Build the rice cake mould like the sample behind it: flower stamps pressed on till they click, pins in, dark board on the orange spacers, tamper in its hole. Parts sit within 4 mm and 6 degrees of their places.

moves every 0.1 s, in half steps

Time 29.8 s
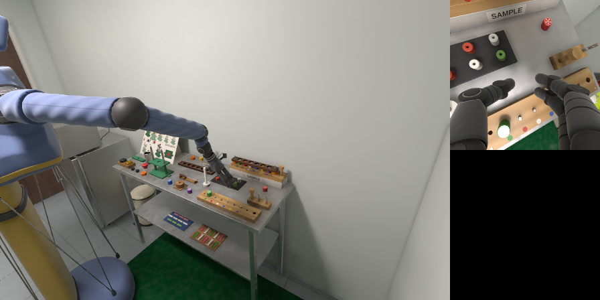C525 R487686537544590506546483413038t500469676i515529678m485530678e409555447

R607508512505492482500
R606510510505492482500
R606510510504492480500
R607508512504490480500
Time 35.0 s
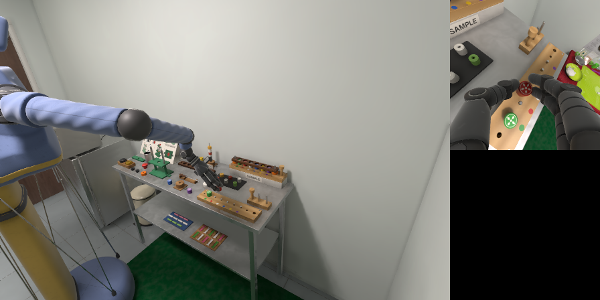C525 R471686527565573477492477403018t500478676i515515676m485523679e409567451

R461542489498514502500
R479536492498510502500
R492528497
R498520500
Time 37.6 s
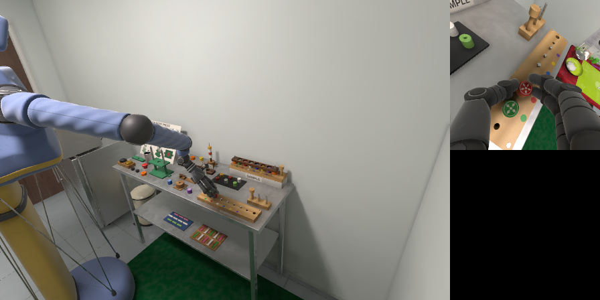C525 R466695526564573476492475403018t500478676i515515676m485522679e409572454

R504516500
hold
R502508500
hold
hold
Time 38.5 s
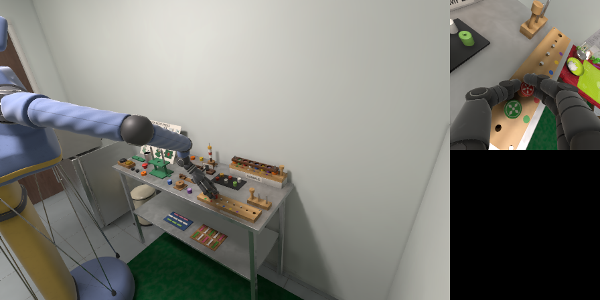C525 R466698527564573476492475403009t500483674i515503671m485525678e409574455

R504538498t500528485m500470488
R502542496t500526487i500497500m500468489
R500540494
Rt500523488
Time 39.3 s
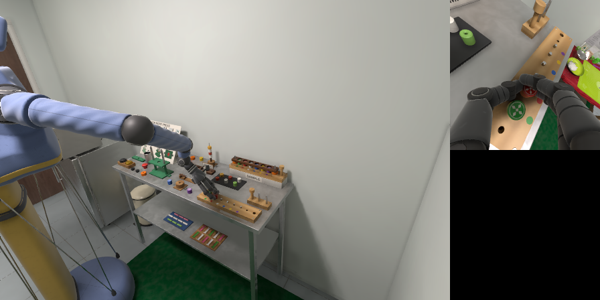C525 R466699528564573475492475404005t500486673i515499670m485529679e409575458

R499506486t500508498i500510505m500477495
R499498486t500505498i500512505m500481495
R501496488t500504499i500512505m500483496
R503496490t500505498i500507503m500488497
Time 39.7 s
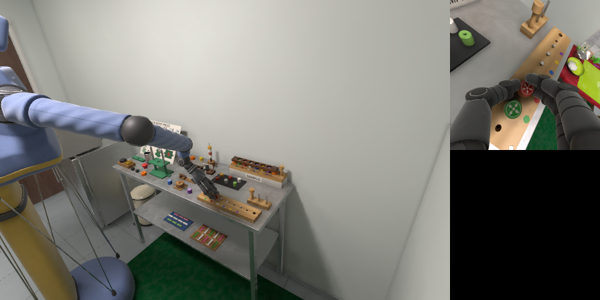C525 R466698527564573476492475403014t500481675i515509674m485524679e409574455

R502496494t500506498i500505502m500491498
R502496496t500507498i500504501
Rt500507498m500493498
Rm500494498
Ri500502500
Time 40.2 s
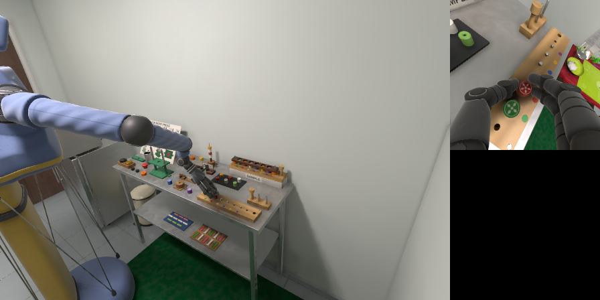C525 R466697527564573476492476403019t500477677i515515676m485522679e409573454

Rm500495498
R504500498t500506498m500496499
R504498498t500502499i500499500m500499499
R504492498t500499500i500499500m500501500
R504472498t500498500i500501500m500502500
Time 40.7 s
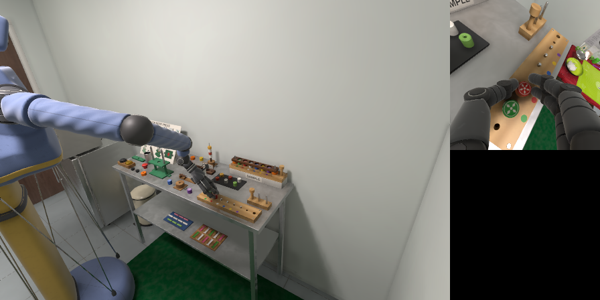C525 R466695526564573476492475403021t500475677i515515676m485523679e409573454

R504452498t500497500i500504500m500504500
R504426500t500495500i500508501m500507500e503458484
R502408502t500495499i500510501m500506499e505446484
R495402512i500508501m500503499e507446492
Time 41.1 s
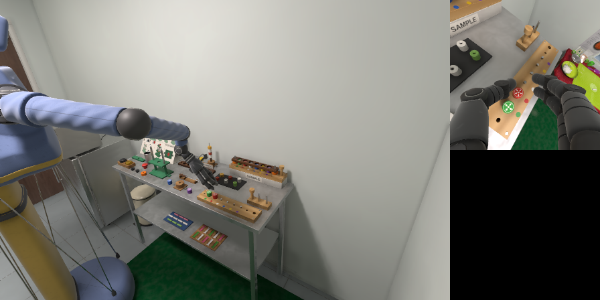C525 R465677527564573477493476403033t500471677i515524677m485529679e409565450

R484406521i500506501e509444509
R471426538500500504500t500498500i500505501m500501500e515426539
R458448553500498506500m500501500e519412564
R447466566499496508500
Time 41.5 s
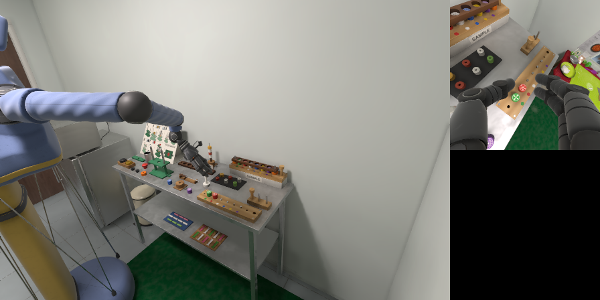C525 R458662535563575479495477403038t500469676i515529678m485530678e412552456

R438480575499494510500e515424591
R430492579499494510500e511410611
R431486583499494510500e505394623
R429486583499494510500e496402624
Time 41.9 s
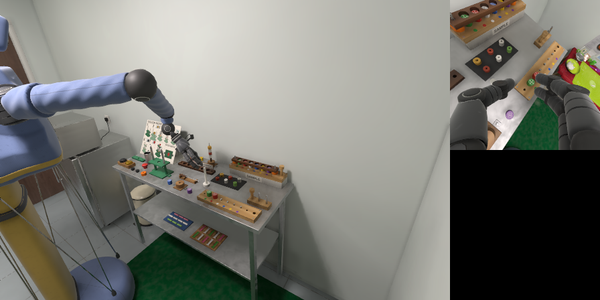C525 R443658552560578482501476403039t500469676i515530678m485530678e414536476

R429488583501494510500e489410619
R429490583501494510500e483424613
R429488583501494512500e482448597
R429488583501494512500e483468585
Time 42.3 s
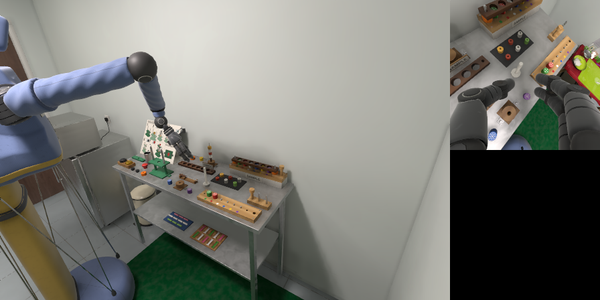C525 R427655569555582485507477403039t500469676i515530678m485530678e411522499

R430490581501492510500e475454594
R429490583501492510500e470452600
R429488585499494510500e473468590
R429488583501494510500e476486576
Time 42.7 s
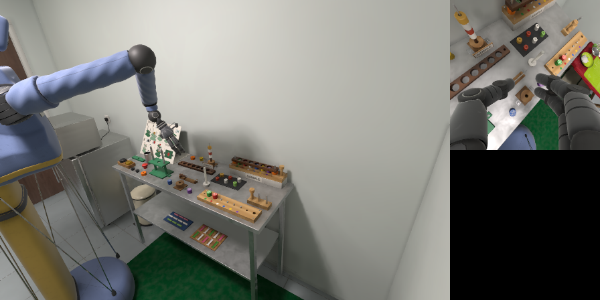C525 R411652587551585488513478403039t500469676i515530678m485530678e406515517

R431490583501492510500e465468586
R432490581501492510500e455450593
R431488583501494510500e455460589
R429488583501494510500e462480575
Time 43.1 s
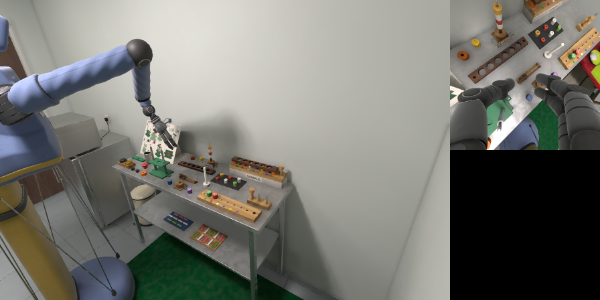C525 R395649604546588491520480404039t500469676i515530678m485530678e399509534

R430488581501492510500e464490571
R432490581501492508500e465492569
R432490581501494508500e463494569
R429490583501494510500e459494569
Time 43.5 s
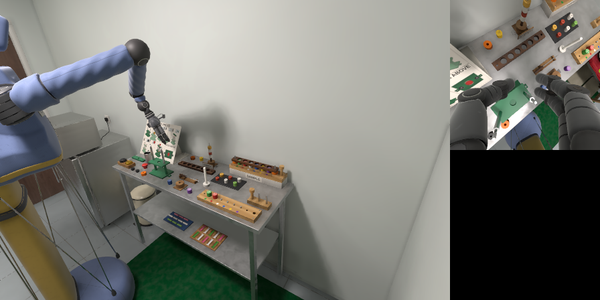C525 R380647621541591493525481405039t500469676i515530678m485530678e392509548

R429488583501492510500
R429488583503492508500
R429490583503492508500e450494570
R432500581501492510500e434472577
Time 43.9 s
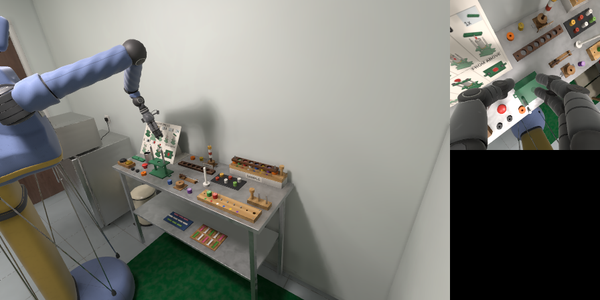C525 R364644639536593496532484407039t500469676i515530678m485530678e384508561

R434514581501492512500e434480577
R442542570503492510500e451514566
R460574549e467554560
R480598529e484586549
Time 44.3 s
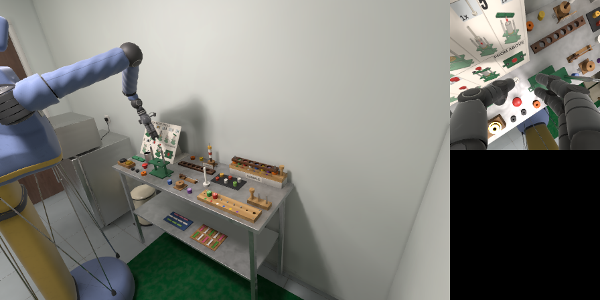C525 R352654652531595498536486408039t500469676i515530678m485530678e375511574

R493610513e491594539
R500614502e489586533
R502616498e486580531
R502608496e484574529
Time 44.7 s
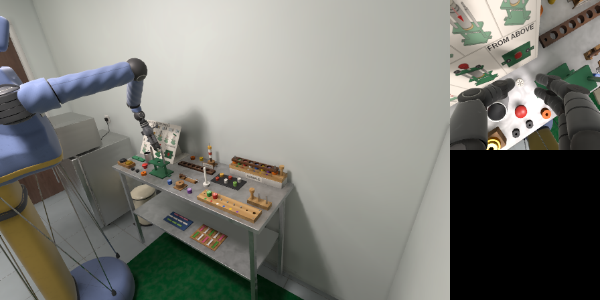C525 R351677653531595498536486408039t500469676i515530678m485530678e374530579

R502596498
R502576498e489560517
R502554498
R504536498
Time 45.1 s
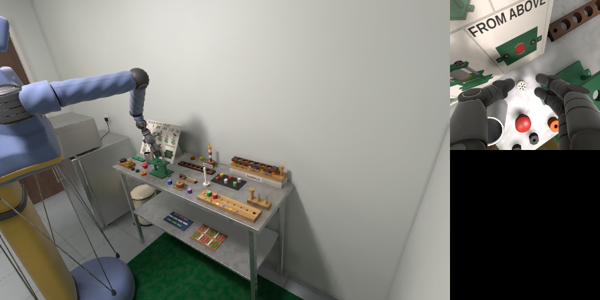C525 R351691653531595498536487408039t500469676i515530678m485530678e374543582

R504522498500500500500
R502516498
R502510500
R504508500
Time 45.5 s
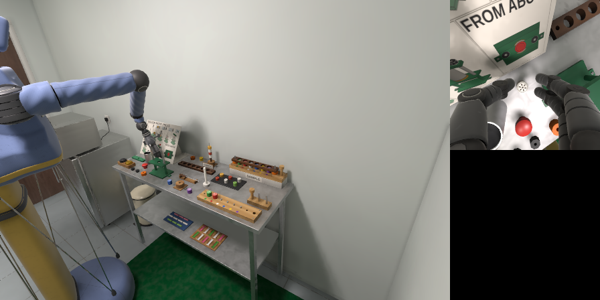C525 R351693653531595498536486408039t500469676i515530678m485530678e373545582

hold
hold
hold
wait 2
R502500500
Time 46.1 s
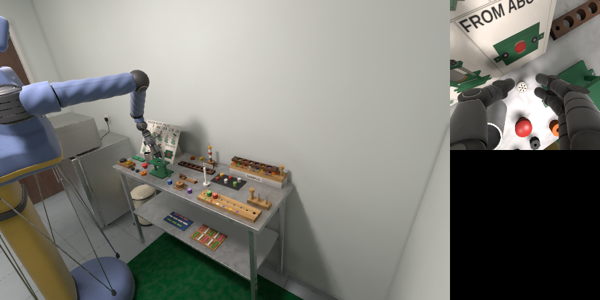C525 R351694653531595498536486408039t500469676i515530678m485530678e373546582

hold
hold
hold
R496522496
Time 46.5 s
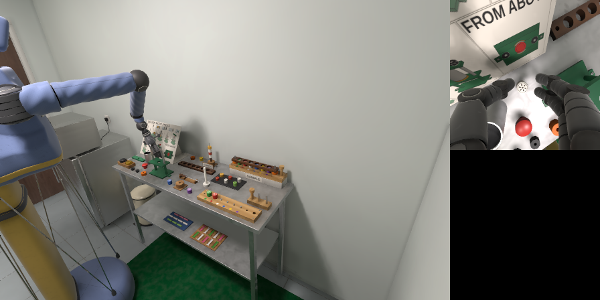C525 R351693653531595498536486408039t500469676i515530678m485530678e373545582

R490538493t500504500i500496500m500495500e496548504
R492546495t500511500i500489500m500488500e496556502
R500542498t500502500i500498500m500497500e487538511
R502530500t500501500i500498500m500497499e483516517
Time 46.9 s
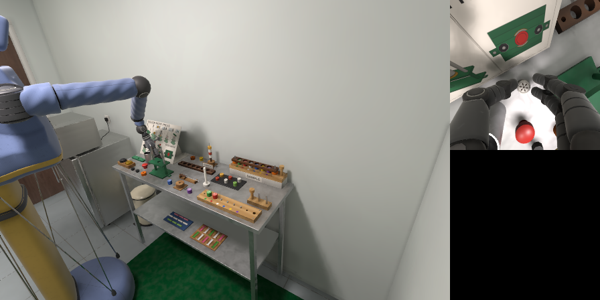C525 R350700652531595498536486408025t500475676i515523678m485523678e373554581

R500524498t500501500i500499500m500499499
Rt500505499i500496499m500495499
R504504500t500502500i500497500m500497500
Ri500499500m500499500
